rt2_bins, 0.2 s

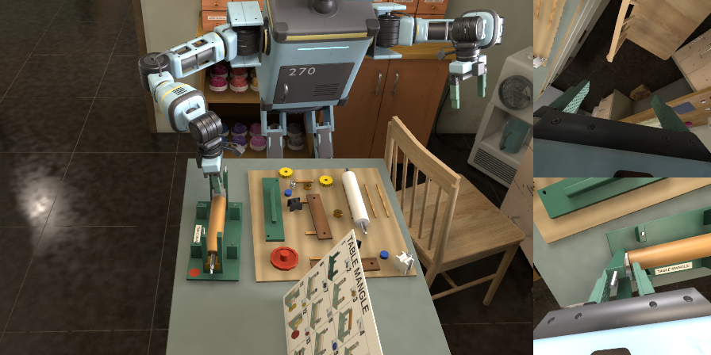R 509 -386 110, 2 14 -99, 98 -17 0, 37. L 444 385 311, 31 15 -94, -42 91 1, 110. Base. Camera 1658 -474 1128, -74 15 -65, 17 98 4

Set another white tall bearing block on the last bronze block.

0 128 128 157 128 128 128 170 128 128 128 128 128 128 0 128 128 128
